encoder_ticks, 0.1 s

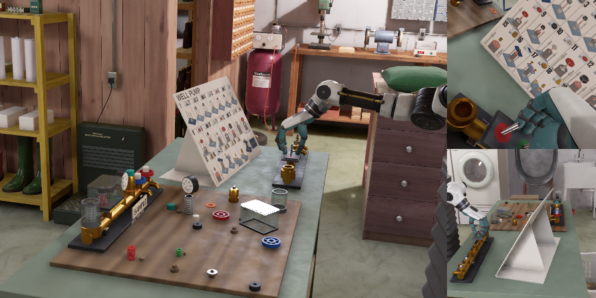R joints 18 53 70 59 -59 -17, 470 -601 972, 1 -1 -100, 100 -3 1, 25, tips 15 26 124, 21 65 125, 4 66 125, -12 67 122, -28 69 109. Torso joints 446. Base. Camera 500 1179 1482, 10 -95 -28, -99 -12 4
2253,2651,2839,2723,1375,1857,25,15,26,124,21,65,125,4,66,125,-12,67,122,-28,69,109,446,0,0,2048

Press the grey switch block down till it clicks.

2249,2636,2820,2719,1388,1844,33,16,24,124,21,74,126,4,72,125,-12,72,122,-28,74,109,445,0,0,2048
